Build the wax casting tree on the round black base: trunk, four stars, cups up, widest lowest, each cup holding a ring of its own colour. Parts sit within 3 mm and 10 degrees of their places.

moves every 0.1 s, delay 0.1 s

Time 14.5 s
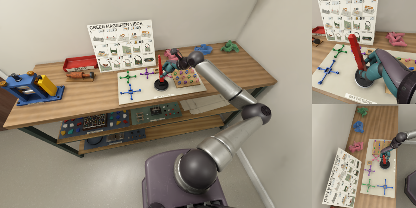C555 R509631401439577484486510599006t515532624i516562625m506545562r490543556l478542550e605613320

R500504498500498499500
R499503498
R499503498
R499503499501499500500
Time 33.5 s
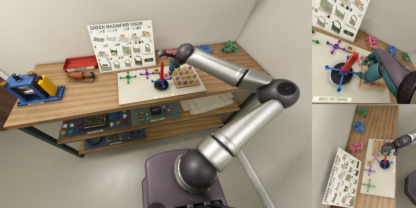C555 R524629406492600502501498600012t515528625i515566626m507543574r490540566l479539560e597576318

R519518510501489479500t500501500
R519519510501488480500
R518520509501489481500
R514519507501491485500
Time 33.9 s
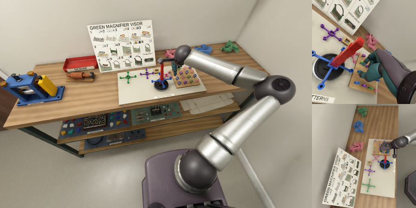C555 R532635410516599504487498599010t515529625i515564626m507543574r490540566l479539559e594575320

R509518504500495490500
R504512501
R501506500
Re502504501
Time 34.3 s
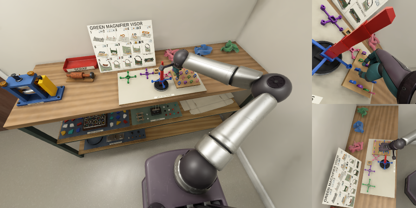C555 R535640411527596505481500598010t515529625i515564626m507543574r490540566l479539559e593575322

hold
hold
hold
R501507499500499500500
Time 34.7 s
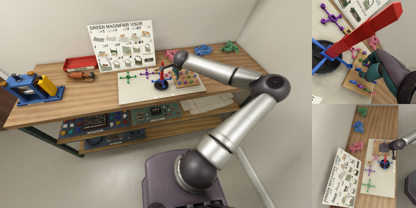C555 R535640412527596505481500598010t515529625i515564626m507543574r490540566l479539559e593576322

R502514499
R504519499
R503517500
R502512499
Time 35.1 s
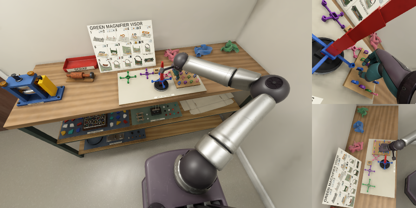C555 R536645412527596505480500598010t515529625i515564626m507543574r490540566l479539559e594578323

hold
R500501499
Rt500505500i500494500
hold
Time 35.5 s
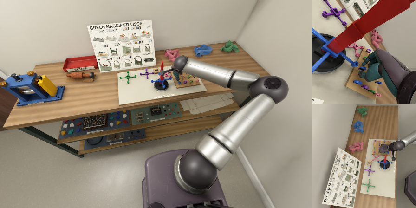C555 R536647412527596505480500598009t515529625i515564626m507543574r490540566l479539559e594579323

Rt500505500i501493500
Rt500505500i501493500
Rt500505500i501494500
Rt500505500i501494499
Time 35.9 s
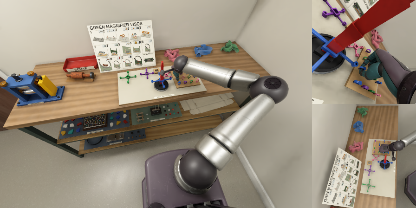C555 R536647412527596505480500598000t515536625i516556626m507543574r490540566l479539559e594579323

R500497499t500505500
R500489499t500503500e501499498
R499479499t500506498i501494498m500500499r500500499e500495497
R496469499t501509496i502489496m500500497r500500497l501501498e498490496
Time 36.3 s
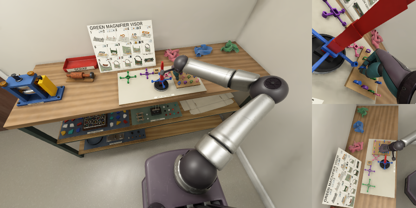C555 R536646412527596505480500598000t515540625i517552626m507543574r490540566l479539559e594578322

R493464500501501500500e493485498
R488463501501506500500m500500497r500500497l501501497e485481503
R483465502501512500500i501491497m500500497r500500497e477479509
R477467502501518499500m500500497l500500498e468478515
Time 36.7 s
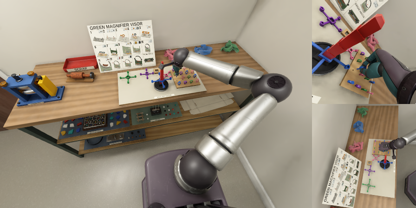C555 R534634412527596505483499599000t515540624i518550625m507543571r490540563l479540556e590572323

R473469503501521499500m500500497r500500497l500500498e462479519
R470471503502522499500m500500497l500500498e458482521
R469474503502522499500m500500497r500501497l500501498
R470478503502521499500m500500497r500501497l500501498
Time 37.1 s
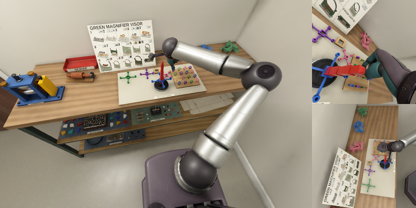C555 R525624413528596500507498600000t515540624i517550625m507544567r490540560l479540554e577566329

R471483503502521499500m500500497l500501498
R469493503502521499500m500501498r500501498
R466503503502521499500l500501499e453507526
R469514503501519499500m500501499r499501499
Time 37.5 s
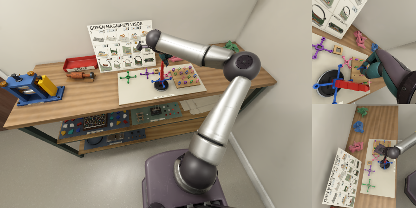C555 R515619414528596495532496595000t515540624i517550625m507544563r490542557l478541551e562564337

R477521503501515500500r499501499
R487524501501510500500
R494522500
R498515499r500501500
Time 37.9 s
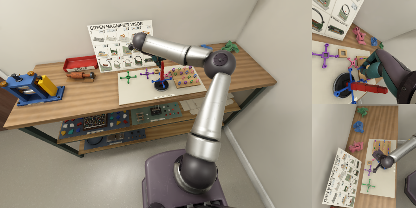C555 R507626415527596491547495588000t515540624i517550625m507545563r490543556l478542551e553569342

hold
hold
R501500499
hold
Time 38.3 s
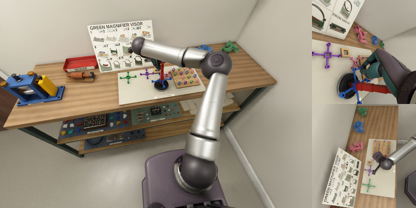C555 R506629415527596491548494588000t515540624i517550625m507545563r490543556l478542551e553569343

hold
hold
R501499499
R502499499
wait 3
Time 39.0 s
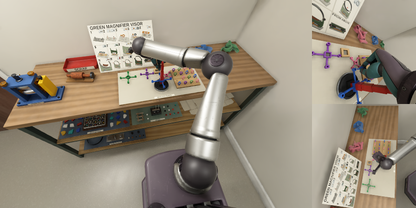C555 R507629415527596491548494588000t515540624i517550625m507545563r490543556l478542551e553569343

hold
R501501499499500500500
R501503500
R501505500498500499500
R501505500
R501504499
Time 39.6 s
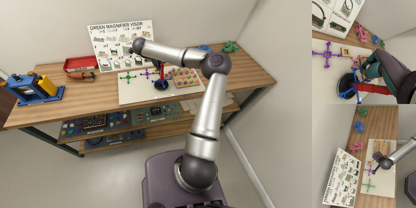C555 R507631415528595489548496588000t515540624i517550625m507545563r490543556l478542551e553570343

R501503499499500500500e501506503
R501502499
R501503500
R501503500
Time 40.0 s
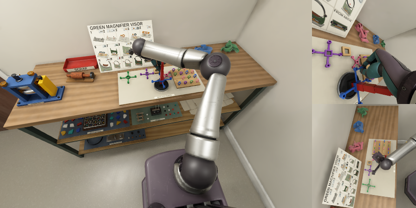C555 R507632415528595488548497588000t515540624i517550625m507545563r490543556l478542551e553571344

R501504499
R501503499
R501503499
R501503499
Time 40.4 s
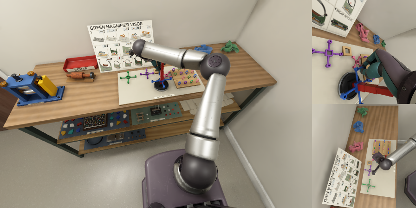C555 R507633416528595488548497588000t515540624i517550625m507545563r490543556l478542551e553572344

R501503499
hold
hold
hold
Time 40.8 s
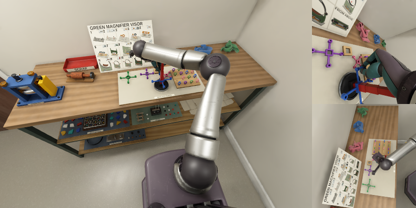C555 R507634415528595488548497588000t515540624i517550625m507545563r490543556l478542551e553572344

Rt501507498i501494498
Rt500502499i500498499
Rt500499500i500501500
Rt500497500i500503500
Rt500494500i499508500m500500501r500499501l500500501
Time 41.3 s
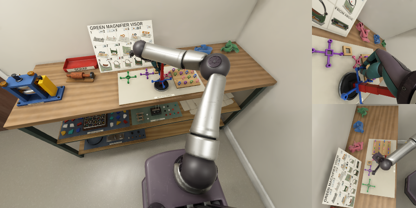C555 R507634415528595488548497588000t515538624i517552625m507545563r490543556l478542551e553572344

Rt500492500i498514501m500499505r500498503l501498503
Ri498511500m500497506r500497504l501497504
Rm500499507r500499506l500499504
Rr500499505l500500503
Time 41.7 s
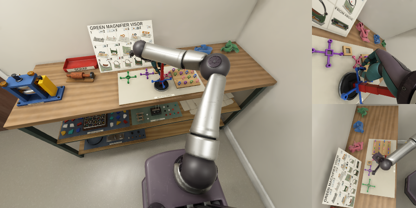C555 R507634415528595488548497588008t515530624i515564625m507543569r490540561l478540555e553572344

Rm499501504r500499503l500500503
R500498499t500499500r500500502
R499490499m500500502r500500502
R498480500m500500502l501500501
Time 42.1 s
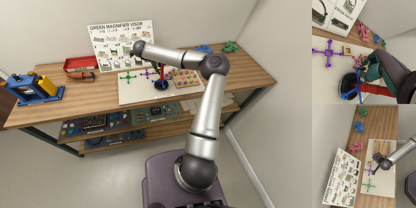C555 R507634415528595488548497588009t515530624i515565625m506543573r490540565l478540558e553572344

R498470500l501500501e496491495
R499463500r500500501e496489494
R500455500l500500501e495486492
R502449499e495483490
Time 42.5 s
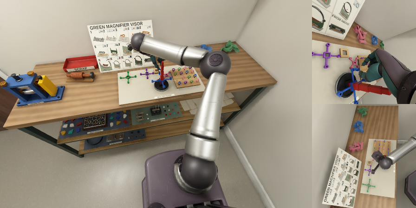C555 R506622416528595488548497588010t515529624i515565625m506543574r490540566l479539559e552568342

R506448496500497500500e502481487
R512454492500493500500e512481483
R523471488500487501500e531483478
R531490484499483501500e545487474
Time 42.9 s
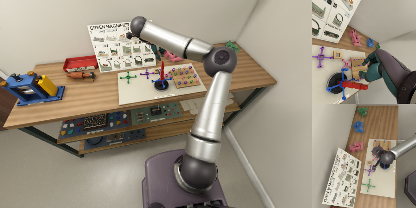C555 R510607414529595490541497591010t515529624i515565625m506543574r490540566l478539559e555561337

R535510482499480501500e554494473
R534524482499479501500e555501474
R532535482499478501500e554509475
R532541482499478501500e553514475
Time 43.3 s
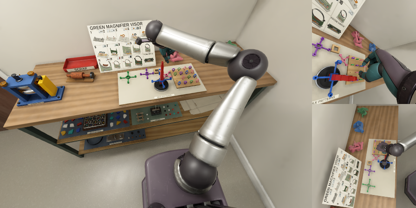C555 R521613409529596496518498598010t515529624i515565625m506543574r490540566l478539559e573560328

R533545482499478501500e552520475
R533547482499479502500e551523474
R532548482499480502500e547526474
R529546484499482502500e542527476
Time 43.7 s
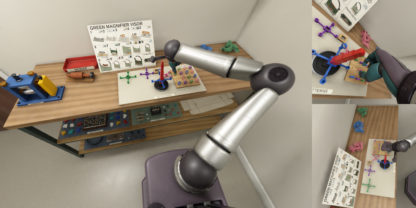C555 R532629403528596503493499600010t515529624i515565625m506543574r490540566l478539559e590567319

R522538487499486501500e530523482
R513529492e519517490
R506517496500496500500
hold
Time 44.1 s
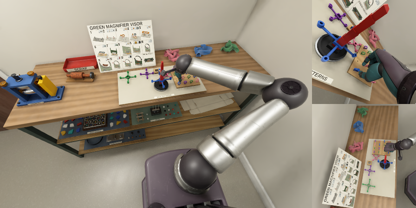C555 R537640400527596505481500598010t515529624i515565625m506543574r490540566l478539559e598574314

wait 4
R499499499
hold
hold
R500506500
R501513500
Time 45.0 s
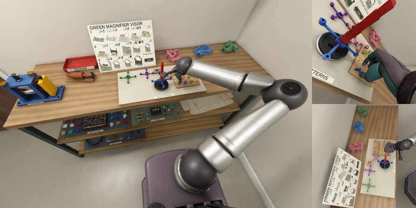C555 R537640400527596506480500598010t515529624i515565625m506543574r490540566l478539559e598574314

R502518499
R502518499
R501512499
hold
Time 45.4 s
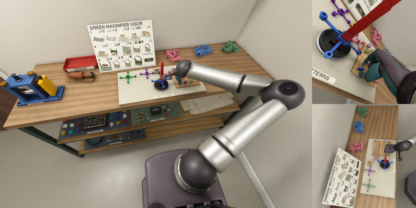C555 R538646401527596505480500598010t515529624i515565625m506543574r490540566l478539559e599576315

hold
Rt500504500i500495500
hold
Rt500504500i500495500
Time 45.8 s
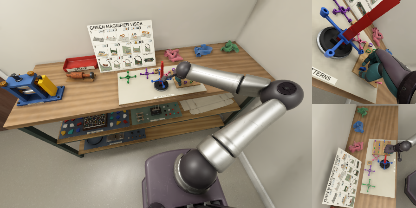C555 R538647401527596505480500598007t515531624i515562625m506543574r490540566l478539559e599576316

Rt500504500i501495500
Rt500504500i501495500
Rt500504500i501495500
Rt500504500i500495500
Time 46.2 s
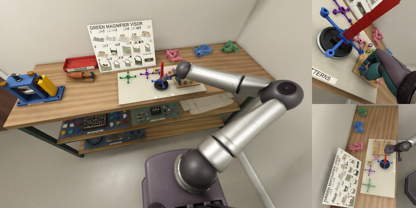C555 R538647401527596505480500598000t515536624i516556626m506543574r490540566l478539559e599576316

Rt500504500i500495500
R500498498t500504500
R499490498t500504500e501498498
R497481495t500503499i501495499e500494496
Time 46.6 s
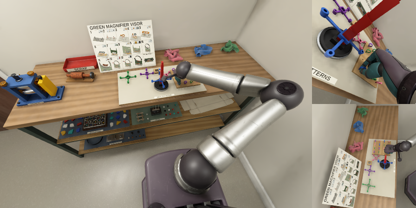C555 R538647400527596505480500598000t515539625i516553626m506543574r490540566l478539559e599576315

R488474486500498500500t501507497i502491497m500500497r500501498l501500498
R479472475501497500500t501508497i502489496r500500497
R469470465501496500500t501512497m500500497r500500497l501500497
R464469460502495500500m500500497r500500497e492479490
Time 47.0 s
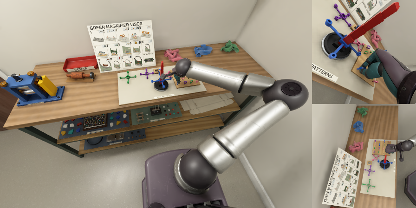C555 R534639395527596507478499598000t515538625i517548625m506543572r490540564l479540558e598571312

R460467460501494500500t502513496m500500497r500500497l501500498e490480493
R458466464502494501500i501494498m500500497r500500497l500500498e488481496
R454465476501494501500e481480505
R452465489502494500500t502513496m500500497r500500497l500500498e474482514
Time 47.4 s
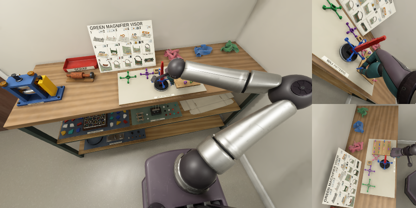C555 R520628383526596511472497596000t515539625i517549625m506543568r490540561l479540555e594564311

R451468509501495500500i501492497m500500497l500501498e468487525
R454474525501495500500i501491497m500500497r500501497l500501498e465493531
R459486536501496501500t501511497m500501498l500501498e465501535
R464499538501496501500m500501498e469507535
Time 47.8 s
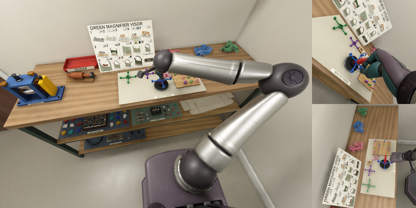C555 R504618387525596513466496594000t515540625i517550625m506544564r490540558l478541552e582560320

R474516530r500501499l500501499e476512531
R482528520t502512496m500501499e484514525
R492532510r499502499e492513517
R497528504i501492497e497511511
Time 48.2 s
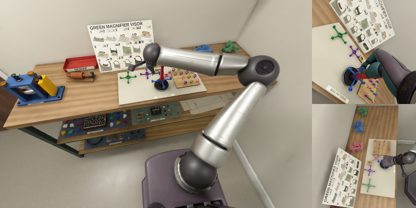C555 R495623397524596514463495593000t514539625i517549625m506545563r490541556l478542551e576565329

R500517500501500500500
hold
R500501499
hold
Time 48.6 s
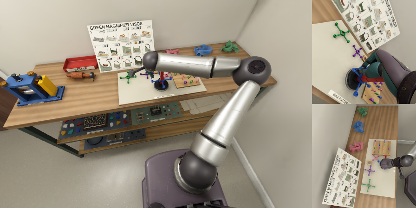C555 R495629397524596515463495593000t514539625i517549625m506545563r490543556l478542551e576566330

hold
R501500499500500499500
R500501499500500497500
R500502500500500495500
R499503500501500493500
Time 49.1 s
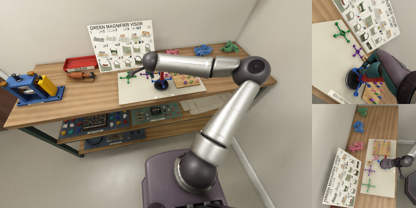C555 R494629398526595515463495593000t514539625i517549625m506545563r490543556l478542551e574565331

R499504500501500492500
R499504499501500492500
R500503499500500494500
R500503499t503513496i501493498
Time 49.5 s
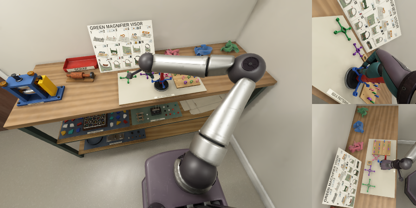C555 R494631398534593516463498593000t514539625i517549625m506545563r490543556l478542551e570564332

R501503499
R500503499
R500503499t501511497i502490497
R500503499
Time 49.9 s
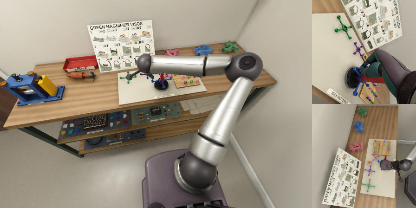C555 R494632398536592516463499593000t515541625i517551626m506545563r490543556l478542551e569564333

R500504499t502511496
R500504499i501492497
R500503499
R501503499e501505503
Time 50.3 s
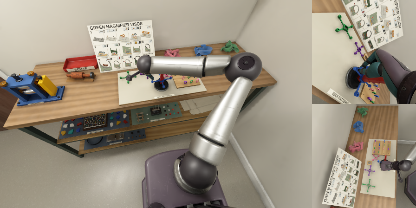C555 R494633398536592516463499593000t514539625i518549625m506545563r490543556l478542551e569565333

hold
hold
hold
hold
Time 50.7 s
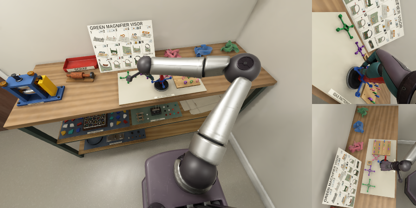C555 R494634398536592515463499593000t514539625i518549625m506545563r490543556l478542551e569566334

R500496499
R500493499
R501490499
R501489499
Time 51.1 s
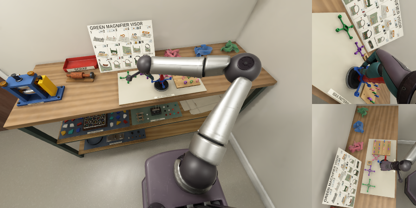C555 R494633398536592516463499593000t514539625i518549625m506545563r490543556l478542551e569565333

R501489499
R500489499
hold
hold
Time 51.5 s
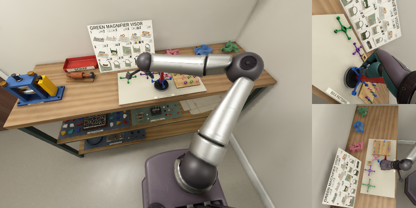C555 R494629398536592516463499593000t515539625i518549625m506545563r490543556l478542551e569563332

hold
Rt504513496
hold
hold
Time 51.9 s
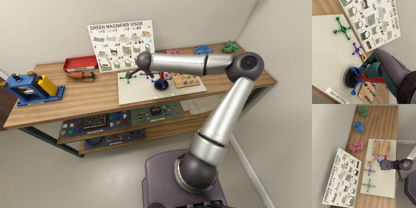C555 R494629398536592516463499593000t515539625i518549625m506545563r490543556l478542551e569563332

R501501499501500500500
R501503499501500499500
R501504499502500499500
R500504499502500499500
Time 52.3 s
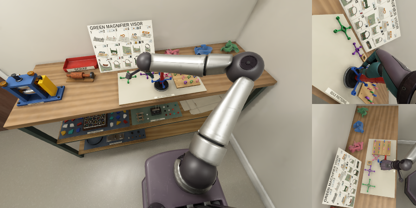C555 R495630398537592516463498593000t515539625i518549625m506545563r490543556l478542551e569563332

R500504499
R500504499
R500503499
R501503499
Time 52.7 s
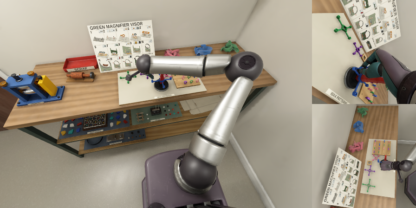C555 R494632398537591518463497593000t515539625i518549625m506545563r490543556l478542551e569563333

R501503499
R501504499
R501504499e501505503
R500503499
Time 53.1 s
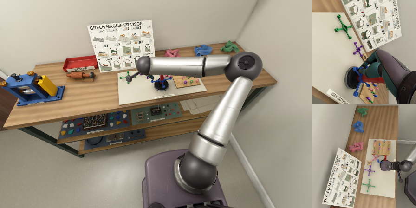C555 R494633398537591518463497593000t515539625i518549625m506545563r490543556l478542551e569564333

R501503499
R501502500
hold
hold
